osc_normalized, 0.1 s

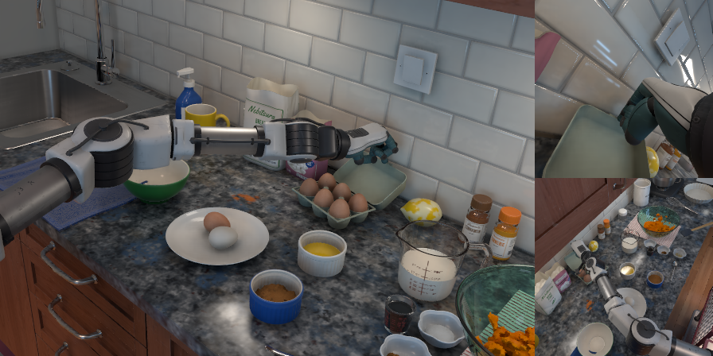R 118 -1055 97, -27 -61 -74, -30 -68 67, 0, tips 21 44 80, 18 46 124, 6 44 74, -10 40 66. Camera -466 9 661, 58 -67 -47, -73 -68 6

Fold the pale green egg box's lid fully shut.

[-0.002, -0.021, 0.010, 0.000, 0.000, 0.000, 1.00, 0.000, 0.000, 0.000, 0.000, 0.000, 0.000, 0.000, 0.000, 0.000, 0.000, 0.000, 0.000]
